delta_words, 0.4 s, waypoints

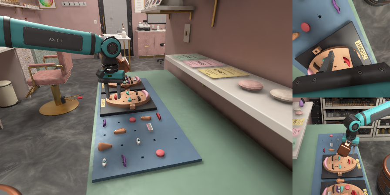R -156 328 699, 0 100 0, -100 0 10, 42. Camera 418, 0 43 90, 100 1 0

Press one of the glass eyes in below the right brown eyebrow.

R right 61 near 110 cw 29
